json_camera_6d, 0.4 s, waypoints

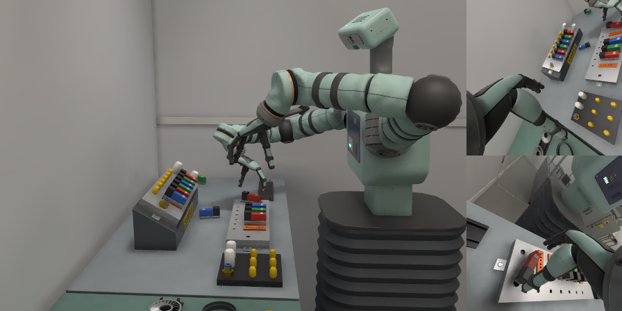R 65 107 1593, 0 97 22, 86 11 -50, 80, tips 13 -7 104, 18 86 105, 4 86 105. L 44 16 1053, 0 97 23, 84 12 -53, 81, tips 13 10 103, 18 -89 104, 3 -90 105. Base. Camera 549, 0 -97 -22
{"right": {"position": [0.065, 0.107, 1.593], "rotation": [0.510, -0.194, 0.838, 0.860, 0.112, -0.498], "gripper": 0.080, "thumb": [0.013, -0.007, 0.104], "index": [0.018, 0.086, 0.105], "middle": [0.004, 0.086, 0.105]}, "left": {"position": [0.044, 0.016, 1.053], "rotation": [0.541, -0.191, 0.819, 0.841, 0.120, -0.528], "gripper": 0.081, "thumb": [0.013, 0.010, 0.103], "index": [0.018, -0.089, 0.104], "middle": [0.003, -0.090, 0.105]}, "base": [0.000, 0.000, 0.000]}

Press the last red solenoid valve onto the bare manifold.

{"right": {"position": [0.064, 0.121, 1.596], "rotation": [0.495, -0.189, 0.848, 0.869, 0.105, -0.484], "gripper": 0.081, "thumb": [0.013, -0.007, 0.105], "index": [0.018, 0.086, 0.105], "middle": [0.004, 0.086, 0.105]}, "left": {"position": [0.044, 0.016, 1.053], "rotation": [0.541, -0.191, 0.819, 0.841, 0.119, -0.528], "gripper": 0.081, "thumb": [0.013, 0.010, 0.103], "index": [0.018, -0.089, 0.104], "middle": [0.003, -0.090, 0.105]}, "base": [0.000, 0.000, 0.000]}
